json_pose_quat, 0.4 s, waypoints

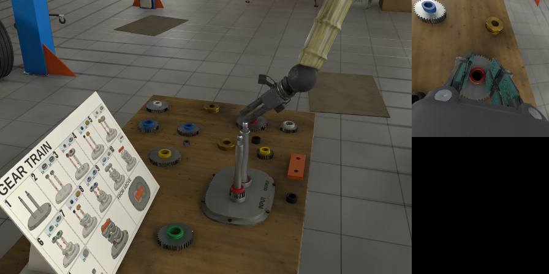R 683 -483 44, 58 -42 -70, -59 -81 0, 36. Base. Camera 885 859 688, -3 -88 -48, -100 3 1
{"arm": {"position": [0.683, -0.483, 0.044], "rotation": [0.120, 0.876, -0.285, 0.371], "gripper": 0.036}, "base": [0.000, 0.000, 0.000]}

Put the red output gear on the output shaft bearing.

{"arm": {"position": [0.684, -0.478, 0.075], "rotation": [0.117, 0.876, -0.284, 0.372], "gripper": 0.024}}
